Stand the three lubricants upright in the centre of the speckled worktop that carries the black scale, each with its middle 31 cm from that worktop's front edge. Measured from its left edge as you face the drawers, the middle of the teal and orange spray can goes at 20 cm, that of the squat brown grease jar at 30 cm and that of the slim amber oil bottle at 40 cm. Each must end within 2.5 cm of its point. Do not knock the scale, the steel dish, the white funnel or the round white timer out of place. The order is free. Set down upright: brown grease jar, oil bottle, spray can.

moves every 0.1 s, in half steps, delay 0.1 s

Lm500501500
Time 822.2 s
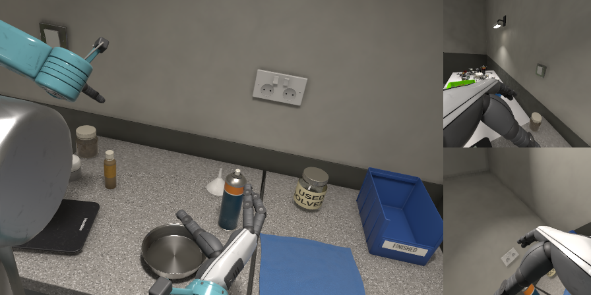C530 R512593365467487594590467527096t515488623i521606624m504606625e526652260 L433582435522566572594507466096t515512623i521394624m504394625e379536390

L505506505500504500500t500497501i500502501
L514516511498508502500t500493502i500505501m500503500
L522530521495516503500t500499500i500502501m500501500
L530542531493526505500t500487503i500508502m500507500
L528550534491534506500t500498500i500503500m500503500
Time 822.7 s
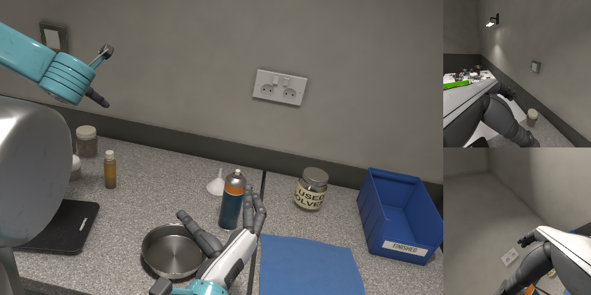C530 R512593365467487594590467527096t515488623i521606624m504606625e526652260 L438588439528568567589508454093t515506625i521399626m504397625e379539395

L520552533489536506500t500496501i500503501m500501500
L512552529491536506500t500488501i500507501m500503501
L507552526491536506500t500499499i500502499m500505500
L499552524491536506500
L494554521491536506500t500504498i500498498m500504499
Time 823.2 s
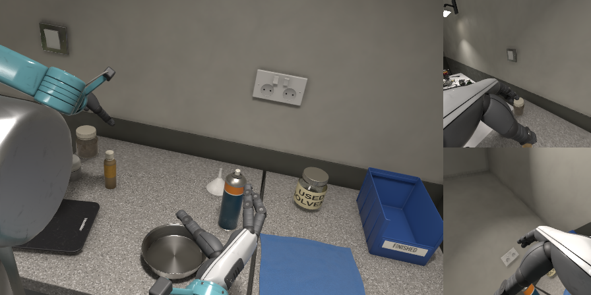C530 R512593365467487593590467527096t515488623i521606624m504606625e526652260 L441602446543576548568507427080t515499625i521405626m504404625e368553402

L488556518491536504500t500499499i500503500m500505500
L484554517491536504500t500497500m500502500
L478556518489536506500t500485501i500511501m500506500
L472562519488534508500t500495500i500504500
L468560516491530506500t500497499i500502499m500505500
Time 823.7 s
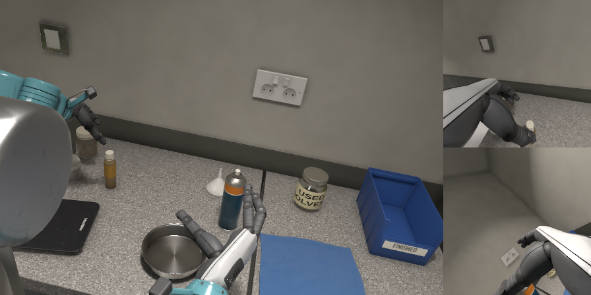C530 R512593365467487593590467527096t515488623i521606624m504606625e526652260 L437618450551582524540502408064t515491625i521413626m504411625e356560395

L471552512493522503500t500500499i500500499m500502500
L478536506498514502500t500489500i500507500m500505500
L487520503500506502500t500496500i500503500m500502500
L496510501t500503500i500500501
Li500498500
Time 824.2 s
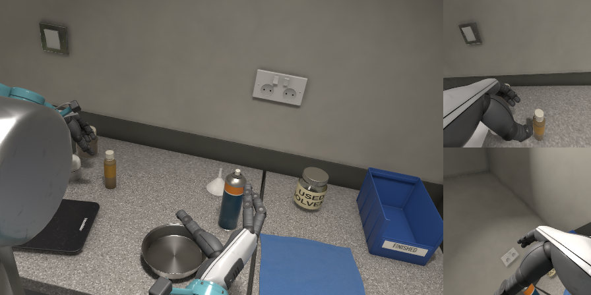C530 R512593365467487594590467527096t515488623i521606624m504606625e526652260 L433626452552584516528500404055t515486624i521417625m504415625e353560391

L500502500
hold
hold
L506508501
L514522503t500499500
L525542507t500498500
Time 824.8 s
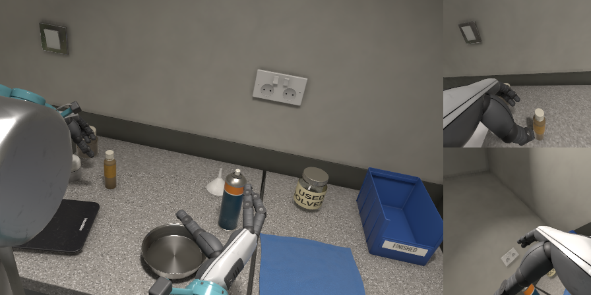C530 R512593365467487594590467527096t515488623i521606624m504606625e526652260 L433628452552584516529500404062t515492624i521415625m504415625e354562394

L537558510t500494500i500503500m500502500
L539560510t500497500m500503500
L533554509t500495500i500505500m500505500
L523540505t500496500i500505500m500505500
L516526503t500496500i500505500m500505500
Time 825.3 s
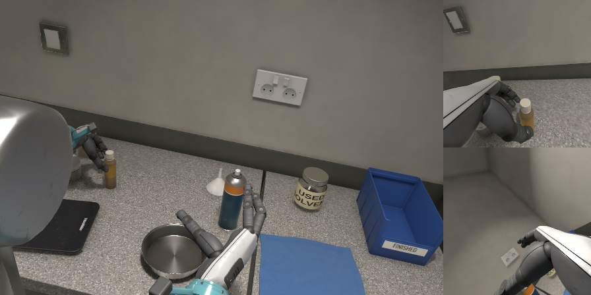C530 R512593365467487594590467527096t515488623i521606624m504606625e526652260 L442642454552584515529500404052t515486624i521419625m504419625e359575407

L508514502t500501500i500501500m500501500
Lt500496500i500503500m500501500
L500500500t500498500i500502500m500503500
Lt500497500i500503500m500502500
Lt500493499i500505499m500503499
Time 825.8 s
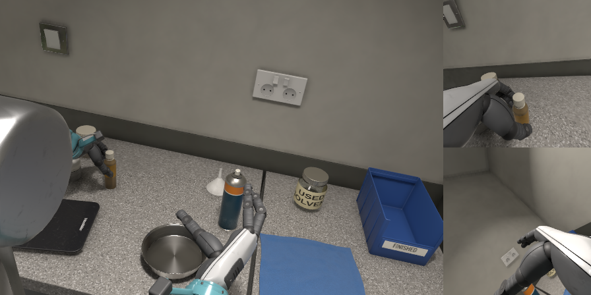C530 R512593365467487594590467527096t515488623i521606624m504606625e526652260 L444645455552584516529500404044t516482624i521424625m504424625e360577409

Lt500496500i500505500m500504500
Lt500492500i500509500m500510500
Lt500491501i500511501m500511501
Lt499490500i500505500m500511500
Lt500502500i500499500m500505500
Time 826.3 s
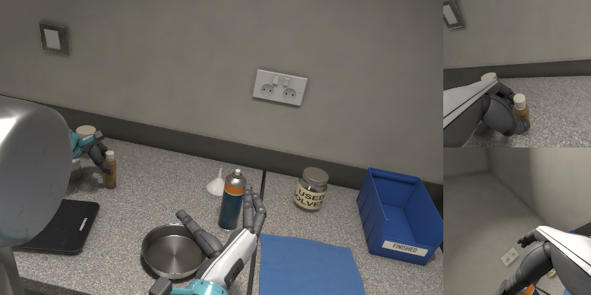C530 R512593365467487594590467527096t515488623i521606624m504606625e526652260 L444644455552584516529500404027t516475625i521433626m504434626e360577408

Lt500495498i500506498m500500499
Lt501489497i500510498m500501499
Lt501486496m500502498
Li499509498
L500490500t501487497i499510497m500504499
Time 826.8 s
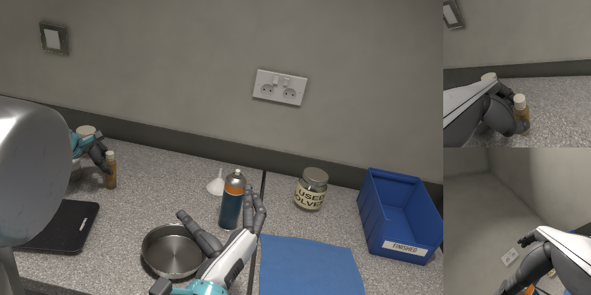C530 R512593365467487594590467527096t515488623i521606624m504606625e526652260 L444645455552584516529500404025t515474624i522434626m504434625e360577409

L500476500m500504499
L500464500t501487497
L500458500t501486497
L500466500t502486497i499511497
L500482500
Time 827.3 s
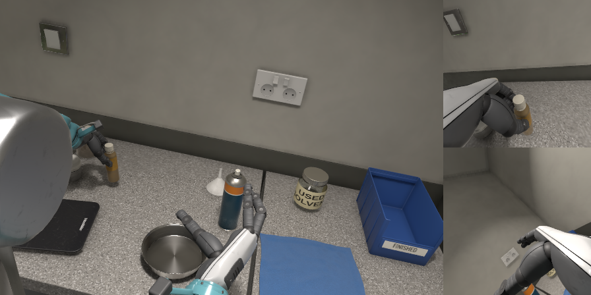C530 R512593365467487594590467527096t515488623i521606624m504606625e526652260 L444637455552584516529500404024t514474624i521434626m504436625e359574406

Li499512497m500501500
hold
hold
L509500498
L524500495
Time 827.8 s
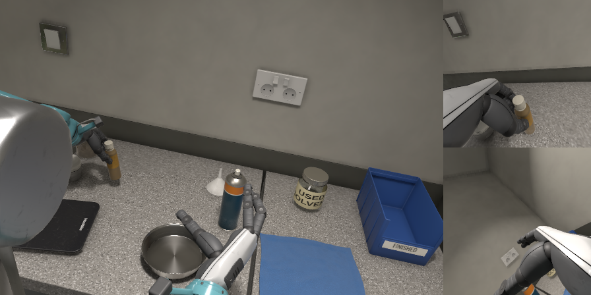C530 R512593365467487594590467527096t515488623i521606624m504606625e526652260 L444636455552584516529500404023t514473624i521433626m504437625e359573406

L548500488
L572498480500502502500
L591498474500504502500
L602498470500504502500
L607500469
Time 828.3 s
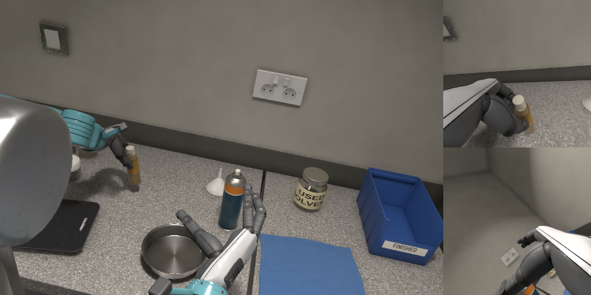C530 R512593365467487594590467527096t515488623i521606624m504606625e526652260 L464635449551585514527500404023t515473624i521433626m504437625e373597420

L606498471500502500500
L605500469500504502500
L598506470e616554510
L585514473500502500500t504487497i499513496e591520507
L570520480500502500500e566500506
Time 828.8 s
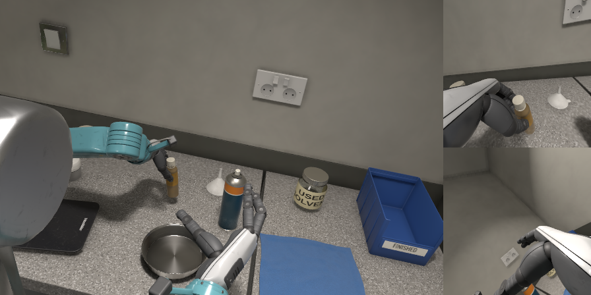C530 R512593365467487594590467527096t515488623i521606624m504606625e526652260 L488636442550585513525500403023t515473624i521433626m504437625e399618425

L550526486e547498502
L530530492
L515530495
L505524497
L500514500
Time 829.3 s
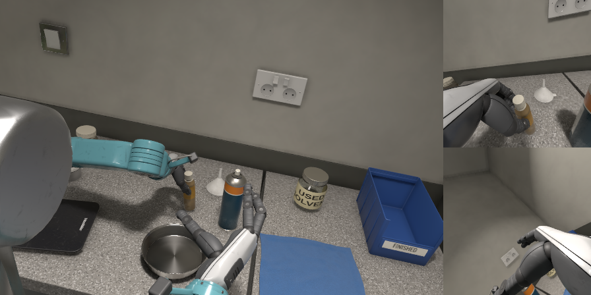C530 R512593365467487594590467527096t515488623i521606624m504606625e526652260 L498643439550586513524500403023t516473624i521433626m504437625e411619425

Lt501486496m500499500
Lm500501499
hold
Lt501488497
Lt500494499i500506499
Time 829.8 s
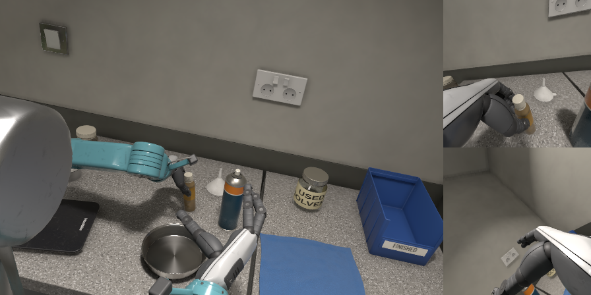C530 R512593365467487594590467527096t515488623i521606624m504606625e526652260 L498644439551585513524500403023t516473624i521433626m504438624e410620425

Lt501500500i500499500m500499500
Lt500501500
Lt500501500i500499500m500497501
Lt500502500i500498500m500497501
Lt500503500i500497500m500496500
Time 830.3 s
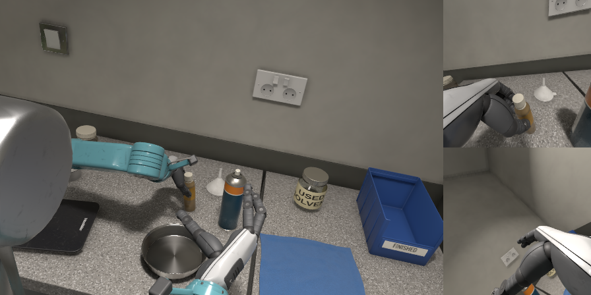C530 R512593365467487594590467527096t515488623i521606624m504606625e526652260 L497644439550586512524500403028t517475624i521431626m504435625e410620424

Lt499509500i500491499m500490500
Lt499507500i500493499m500490500
Lt499504500i500496500m500493501
hold
Li500501500
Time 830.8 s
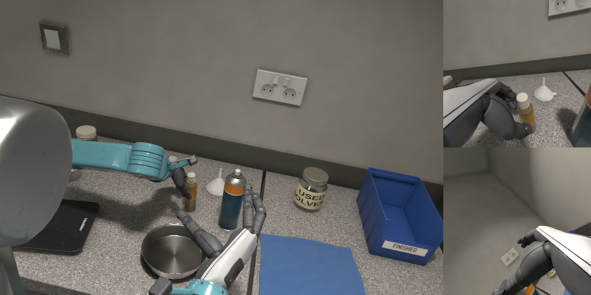C530 R512593365467487594590467527096t515488623i521606624m504606625e526652260 L497644439550586512524500403044t516483624i521423626m504424625e410620424

Lm500499500
hold
hold
hold
L495488497t500502500i500498500m500498500
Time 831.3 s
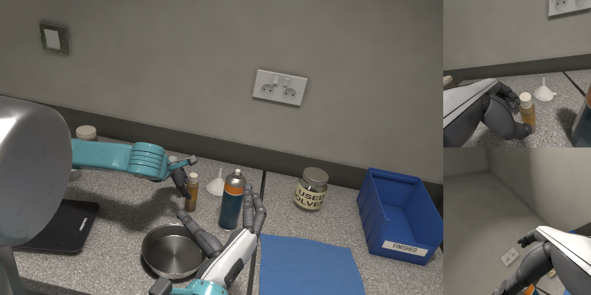C530 R512593365467487594590467527096t515488623i521606624m504606625e526652260 L497644439550586512524500403044t515483624i521424626m504423625e410620424

L484476497i500497500
L463460502500498500500t500506500i500494500m500494500
L443452510500496500500t500502500i500498500m500498500
L424458521500492500500t500507500i500494500m500494500
L411470532500488500500t500502500i500498500m500498500
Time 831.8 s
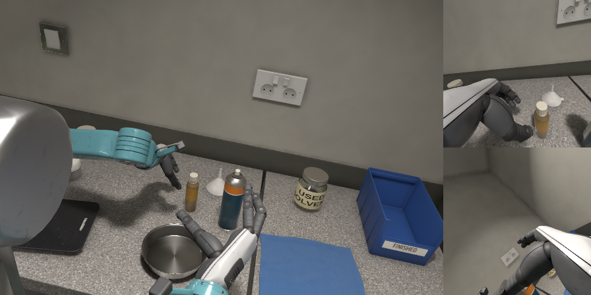C530 R512593365467487593590467527096t515488623i521606624m504606625e526652260 L488635440550585514526500404053t515487624i521419626m504419625e404615426

L407480542500486498500t500507500i500493500m500493500
L409488546500486498500t500502500i500498500m500498500
L409496546500486498500t500507500i500494500m500494500
L408500548500484500500t500503500i500498500m500498500
L410500551500482500500t500507500i500493500m500493500
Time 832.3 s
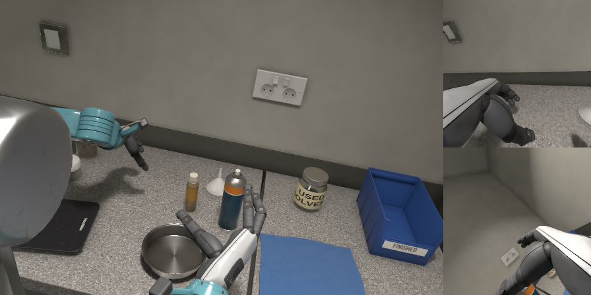C530 R512593365467487593590467527096t515488623i521606624m504606625e526652260 L464632452550584521538500408068t515494625i521412626m504412625e379602423

L410500551502482498500t500511500i500489500m500489500
L408500550502482498500t500513499m500487500
L408500550500482498500i500492499
L410500551500484498500e460452457
L410500551500484498500e464460458
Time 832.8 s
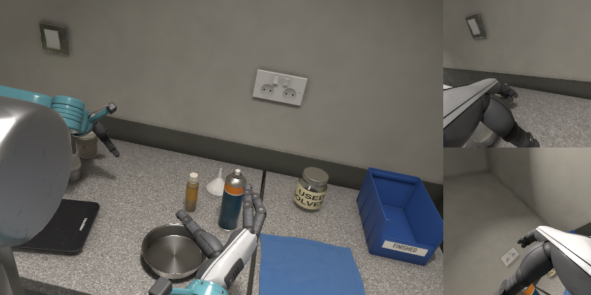C530 R512593365467487593590467527096t515488623i521606624m504606625e526652260 L439632466547584529553500415095t515508624i521399625m504398626e362582412

L408500550500484500500i500499500
L408502548502484500500
L412500547502486500500
L419500544500490500500
L435500537500494500500
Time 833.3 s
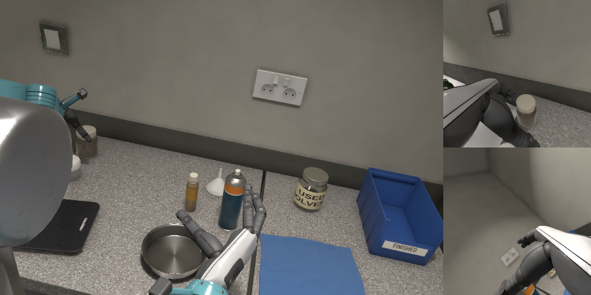C530 R512593365467487593590467527096t515488623i521606624m504606625e526652260 L415632480543583535564500423096t515509624i521397625m504397625e355573402

L451500527502496500500
L470500516
L484500509500498500500
hold
hold
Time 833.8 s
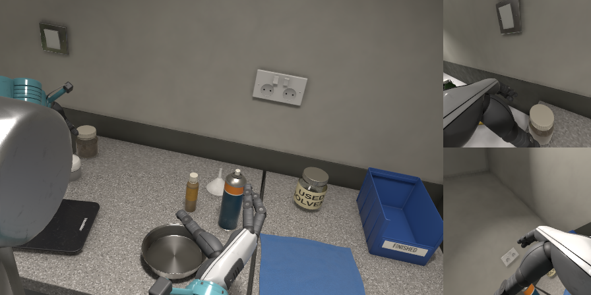C530 R512593365467487594590467527096t515488623i521606624m504606625e526652260 L406632485542583537566500425096t515509624i521397625m504397625e353570399

hold
L509516506
L518534514t500496501i500504500m500502500
L530554525t500494502i500503501m500501500
L537566530t500488502i500506501m500503500
L535564528t500496500i500504500m500504500
